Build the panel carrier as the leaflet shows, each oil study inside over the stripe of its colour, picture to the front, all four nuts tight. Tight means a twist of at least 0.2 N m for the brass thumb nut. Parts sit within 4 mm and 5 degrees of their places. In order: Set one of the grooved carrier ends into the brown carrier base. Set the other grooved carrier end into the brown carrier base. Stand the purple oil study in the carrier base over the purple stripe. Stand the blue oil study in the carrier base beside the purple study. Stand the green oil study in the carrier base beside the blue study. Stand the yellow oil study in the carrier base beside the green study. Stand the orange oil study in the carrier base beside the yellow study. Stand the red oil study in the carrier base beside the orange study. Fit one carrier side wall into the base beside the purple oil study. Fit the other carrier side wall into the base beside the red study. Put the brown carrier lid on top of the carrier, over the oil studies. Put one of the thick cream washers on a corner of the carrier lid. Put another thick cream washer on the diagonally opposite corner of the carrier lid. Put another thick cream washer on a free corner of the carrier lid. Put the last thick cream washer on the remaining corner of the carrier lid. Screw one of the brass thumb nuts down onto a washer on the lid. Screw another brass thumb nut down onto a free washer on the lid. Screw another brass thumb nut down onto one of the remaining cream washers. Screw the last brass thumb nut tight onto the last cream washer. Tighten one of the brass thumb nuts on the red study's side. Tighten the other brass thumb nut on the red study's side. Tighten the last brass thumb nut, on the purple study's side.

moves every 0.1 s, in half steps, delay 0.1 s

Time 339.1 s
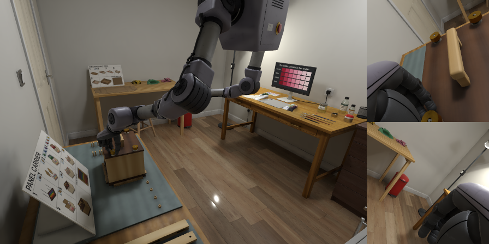C523 R539611618505595532508468594012t515534624i522560625m505561626r489540566l473538560e591561522 L423621445499600500577501436026t518475624i522433625m505435626r488457556l472460551e506540391

Lt497502500i500496500r500501506l501502506
Lm500498500r500501505l500502505
Li500501500r500501505l500501504
Lm500502500r500501504l500500503
Lm500501500r500501503
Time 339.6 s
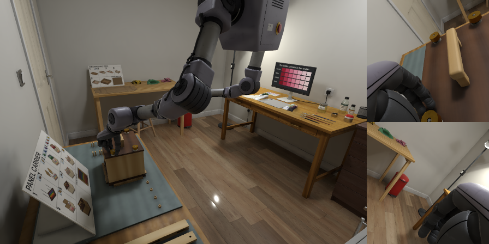C523 R539611618505595532508468594012t515534624i522560625m505561626r489540566l473538560e591561522 L423621445499600500577501436033t516477624i523429625m505429625r489459564l473463558e506540391

hold
L500500500500502500500
L500500500500506500500
L500500500499510498500
hold
hold
